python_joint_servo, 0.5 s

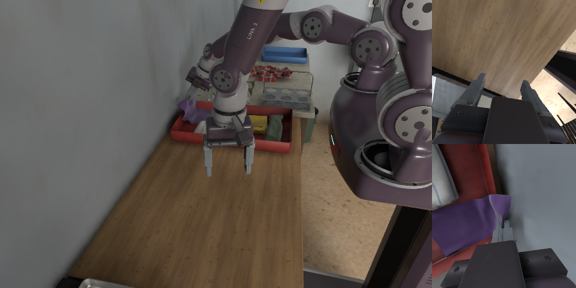R joints 26 78 10 36 24 31 -137, 677 -433 885, 50 0 -87, 87 6 50, 4. L joints -7 14 27 114 0 24 -63, 373 148 995, 1 0 -100, -94 -34 -1, 79. Torso joints 776. Base. Camera 251 685 1419, 23 -81 -55, -97 -26 -2
right.servo_j([0.449, 1.364, 0.173, 0.624, 0.425, 0.540, -2.394])
right.gripper.move(0.004)
left.servo_j([-0.128, 0.237, 0.476, 1.998, 0.002, 0.421, -1.099])
left.gripper.move(0.079)
torso.move(0.776)
base.move(0.000, 0.000, 0.000)

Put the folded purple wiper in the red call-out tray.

right.servo_j([0.471, 1.275, 0.220, 0.711, 0.400, 0.554, -2.387])
right.gripper.move(0.000)
